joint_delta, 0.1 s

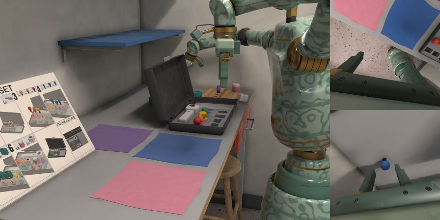R joints 110 73 -110 62 -101 65 -13, 573 -642 78, 38 -11 -92, 27 96 0, 52. L joints 18 129 4 121 156 -93 54, 383 376 267, 0 0 -100, 0 -100 0, 110. Torso joints 222. Base. Camera 438 1433 469, 11 -96 -27, -99 -11 -1

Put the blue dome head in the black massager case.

R488489502486499481527500 L501500499501500500500500 B500500500
